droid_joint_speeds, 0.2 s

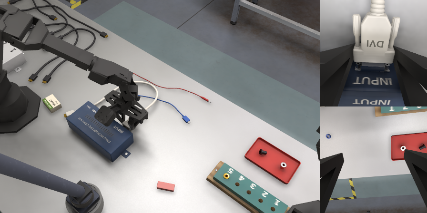R joints 0 -4 90 0 95 2, 396 -470 249, -2 0 -100, 4 100 0, 66. L joints 59 24 95 6 63 -123, 267 87 32, -10 -3 -99, 2 -100 3, 39. Camera -127 -382 900, 47 40 -79, 64 -77 0

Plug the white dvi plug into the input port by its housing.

[0.00, 0.00, 0.00, 0.00, 0.00, 0.00, 0.00, 0.05, -0.01, 0.02, 0.04, 0.04, -0.01, 0.47]
